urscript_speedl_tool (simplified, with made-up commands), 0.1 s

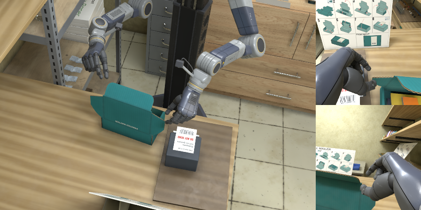R -136 1086 1123, 35 58 -74, -39 -62 -68, 14, tips 15 27 124, 15 68 126, 6 43 74, -10 40 66, -22 39 60. L 105 1129 969, -56 82 6, -1 -8 100, 14, tips 15 -26 125, 15 -67 125, 6 -43 75, -10 -40 66, -22 -39 60. Base. Camera 2174, 5 74 67, 100 -6 0

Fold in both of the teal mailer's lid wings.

right: speedl(in_tool([-0.093, 0.042, -0.009, 0.61, -0.25, 1.06]), a=5)
right: rq_move(219)
right: set_thumb([0.000, 0.000, 0.000])
right: set_index([0.000, 0.000, 0.000])
right: set_middle([0.000, 0.000, 0.000])
right: set_ring([0.000, 0.000, 0.000])
right: set_little([0.000, 0.000, 0.000])
left: speedl(in_tool([0.000, 0.000, 0.000, 0.00, 0.00, 0.00]), a=5)
left: rq_move(217)
left: set_thumb([0.000, 0.000, 0.000])
left: set_index([0.000, 0.000, 0.000])
left: set_middle([0.000, 0.000, 0.000])
left: set_ring([0.000, 0.000, 0.000])
left: set_little([0.000, 0.000, 0.000])
set_base([0.000, 0.000, 0.00])
